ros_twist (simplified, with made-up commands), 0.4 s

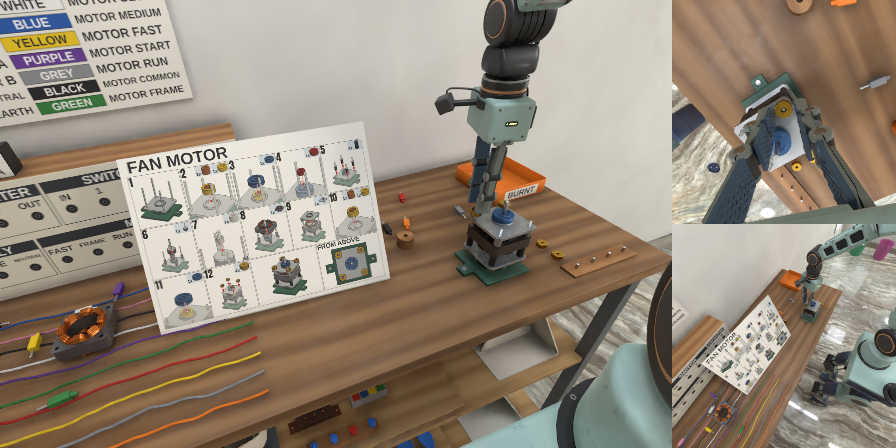R 439 -161 146, 0 0 -100, 95 -30 0, 26. Base. Camera 16 244 489, 77 -24 -59, -33 -94 -6

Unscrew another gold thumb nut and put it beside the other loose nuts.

twist: {linear: {x: 0.000, y: 0.001, z: -0.030}, angular: {x: 0.01, y: 0.00, z: -2.07}}
gripper: {position: 0.026}
cmd_vel: {linear: {x: 0.000, y: 0.000}, angular: {z: 0.000}}
